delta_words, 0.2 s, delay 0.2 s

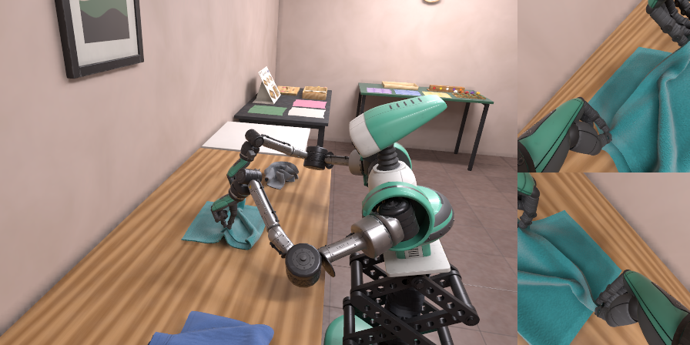R -44 659 1369, 29 96 -1, -96 29 0, 0, tips 15 37 125, 21 53 126, 3 49 126, -12 51 122, -28 53 109. L -86 679 1138, 9 100 -4, 92 -10 -39, 0, tips 15 -39 124, 16 -53 125, 6 -45 63, -10 -43 56, -22 -42 51. Base. Camera 1540, 1 39 92, 100 -3 0

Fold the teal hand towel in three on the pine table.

R right 5 down 2 near 2 tipleft 1t502528488i498483493m501491496r500497500l500497500 L right 3 up 4 near 1 cw 1 tipright 1t505464480i508535478m500500500r500500500l500500500 B500500500
